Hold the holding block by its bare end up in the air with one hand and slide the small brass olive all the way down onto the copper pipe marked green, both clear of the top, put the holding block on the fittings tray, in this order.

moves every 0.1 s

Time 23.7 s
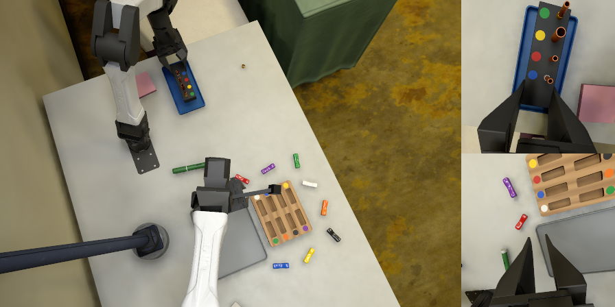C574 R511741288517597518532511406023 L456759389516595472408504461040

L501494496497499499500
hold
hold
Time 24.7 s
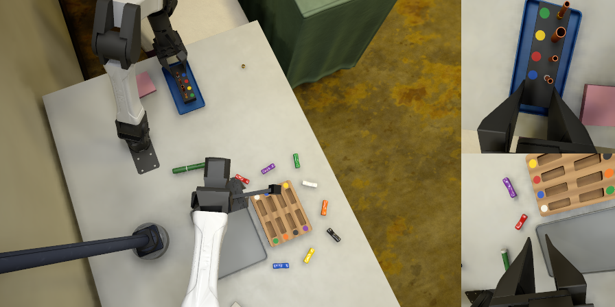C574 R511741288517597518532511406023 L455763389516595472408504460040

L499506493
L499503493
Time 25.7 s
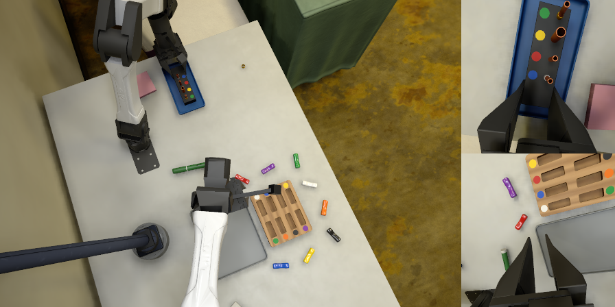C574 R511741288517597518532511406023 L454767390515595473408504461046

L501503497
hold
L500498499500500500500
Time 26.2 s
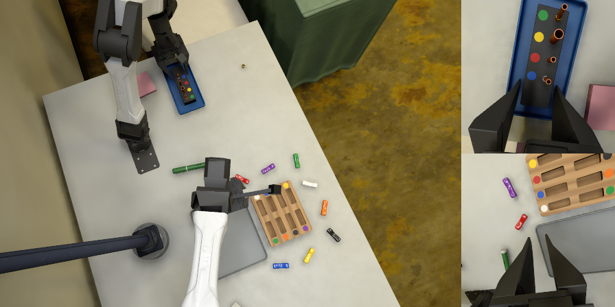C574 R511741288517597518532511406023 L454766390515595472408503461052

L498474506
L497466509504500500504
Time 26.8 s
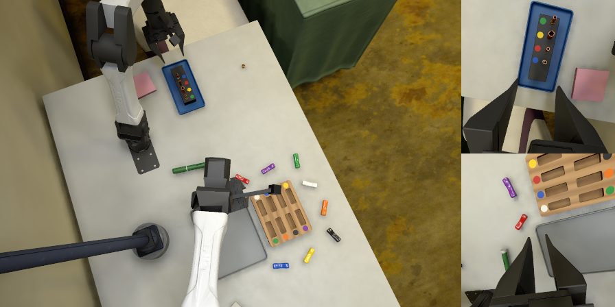C574 R511741288517597518532511406023 L452746396516596479408507460059

L494472508
L496481504503500500500
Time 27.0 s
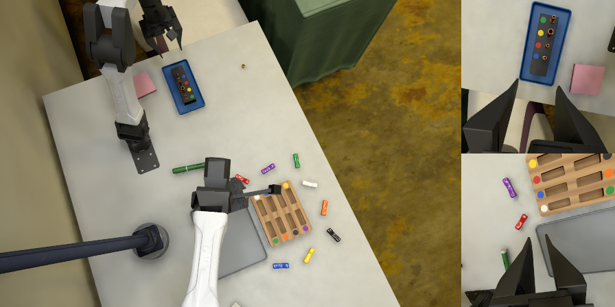C574 R511741288517597518532511406023 L451741397516597481408508461059

hold
hold
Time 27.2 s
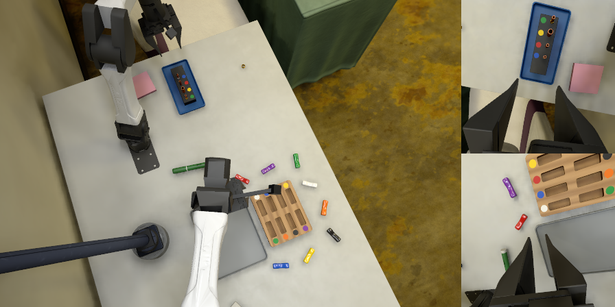C574 R511741288517597518532511406023 L451741397517597481409508460059

hold
hold
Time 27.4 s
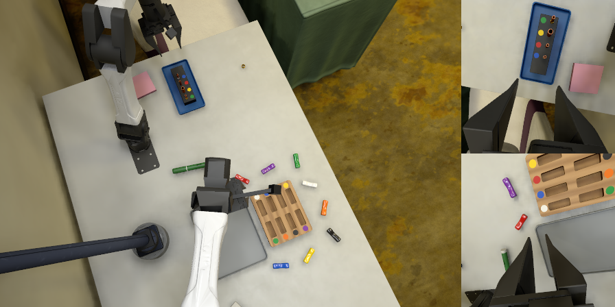C574 R511741288517597518532511406023 L451741397517597481409508460059

hold
hold
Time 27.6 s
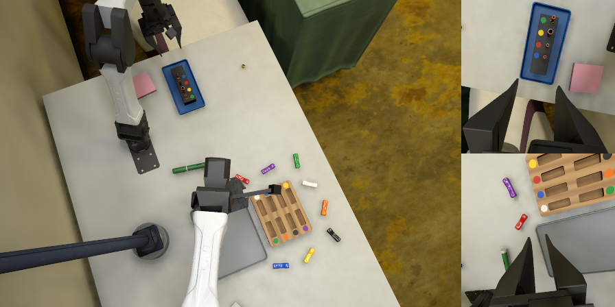C574 R511741288517597518532511406023 L451741397517597481409508460059

hold
hold
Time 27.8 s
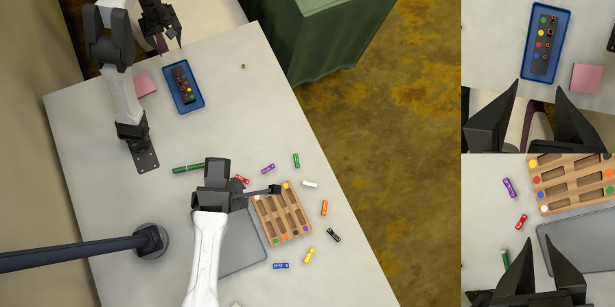C574 R511741288517597518532511406023 L451741397517597481409508460059

hold
hold
hold
hold
hold
hold
hold
hold
hold
hold
hold
hold
hold
hold
hold
hold
hold
hold
hold
hold
hold
hold
hold
hold
hold
hold
hold
hold
hold
hold
hold
hold
hold
hold
hold
hold
hold
hold
hold
hold
hold
hold
hold
hold
hold
hold
hold
hold
hold
hold
hold
R503498496499500499500
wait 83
L498497501
done
